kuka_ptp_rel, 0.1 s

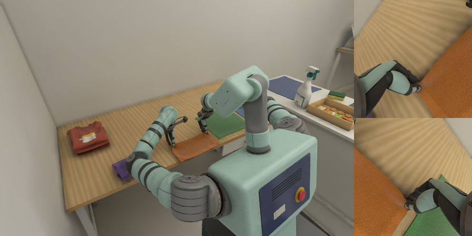R joints 78 59 -54 101 107 -109 96, 549 -185 811, -44 4 -90, 90 -6 -44, 0, tips 14 31 105, 18 43 106, 6 41 104. L joints 83 28 -48 83 101 -124 100, 564 23 811, -44 3 -90, -89 8 44, 0, tips 12 -30 105, 18 -41 105, 3 -39 104. Torso joints 131. Base. Camera -162 439 1523, 71 -44 -55, -55 -83 -4

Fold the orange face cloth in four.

R: PTP_REL {A1 0.36, A2 -1.03, A3 0.11, A4 -2.51, A5 -0.44, A6 0.20, A7 -1.66}
L: PTP_REL {A1 0.58, A2 -1.01, A3 0.44, A4 -2.97, A5 -1.21, A6 1.00, A7 -2.39}
